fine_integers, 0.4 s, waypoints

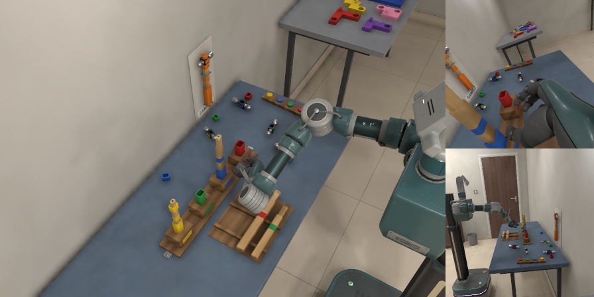R 600 8 157, 81 -24 -54, -27 -96 2, 38, tips 18 20 124, 24 73 126, 2 72 126, -10 41 60, -22 40 55. Base. Camera 96 801 1304, 39 -54 -74, -83 -55 -4
60030,849,15736,26039,-3487,14263,3773,1802,2012,12445,2428,7336,12554,175,7232,12561,-983,4148,6021,-2163,4021,5467,0,0,0

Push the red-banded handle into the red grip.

54929,1782,14437,26563,-9732,7972,3993,1576,1897,12445,2427,7374,12546,575,7432,12561,-983,3949,6421,-2163,3921,5867,7,7,0
